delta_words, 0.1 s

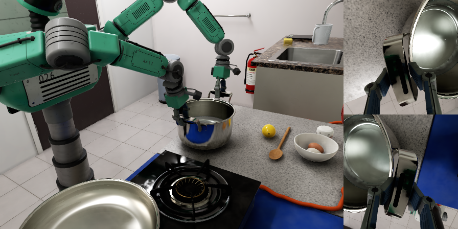R 21 451 873, 19 97 17, -57 25 -78, 21. L 199 455 1115, -10 97 -23, -58 -24 -78, 30. Base. Camera 621, -2 44 90, 100 5 0

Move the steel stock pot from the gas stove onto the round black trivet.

R left 2 down 4 tipaway 0 open 31 L left 1 down 3 away 1 tipaway 0 open 21
